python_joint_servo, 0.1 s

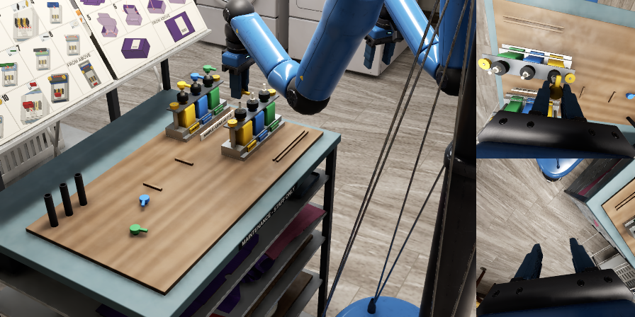R joints 28 -18 139 0 -112 0, 300 -337 205, 14 -8 -99, 48 88 -1, 53. L joints -22 21 95 0 -114 26, 518 44 201, 2 0 -100, -9 100 0, 24. Torso joints 844. Base. Camera -419 1220 941, 53 -66 -54, -79 -61 -3
right.servo_j([0.495, -0.308, 2.428, -0.007, -1.960, 0.004])
right.gripper.move(0.053)
left.servo_j([-0.375, 0.358, 1.657, -0.007, -1.990, 0.461])
left.gripper.move(0.024)
torso.move(0.844)
base.move(0.000, 0.000, 0.000)

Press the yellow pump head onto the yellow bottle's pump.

right.servo_j([0.495, -0.311, 2.431, -0.007, -1.960, 0.004])
left.servo_j([-0.381, 0.371, 1.606, -0.003, -1.974, 0.474])
left.gripper.move(0.016)
